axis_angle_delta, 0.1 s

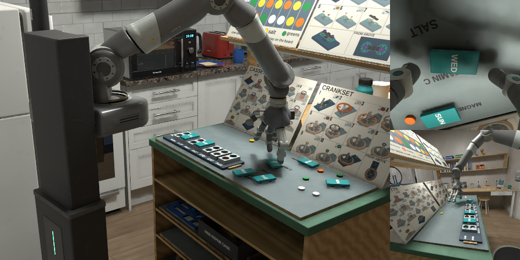R 601 -243 67, 0 0 -100, 53 85 0, 88, tips 0 -57 176, 30 125 157, 0 54 178, -30 121 160. Base. Camera -734 -1243 702, 65 69 -32, 73 -68 0

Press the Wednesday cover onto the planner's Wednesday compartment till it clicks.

position: 0.0 0.0 -1.5; rotation: -0.37 -0.28 -0.88 0.1; gripper: 7.9; thumb: 0.0 0.4 0.0; index: 0.0 0.0 0.0; middle: 0.0 -0.4 0.0; ring: 0.0 0.4 -0.3
base: 0.0 0.0 0.0
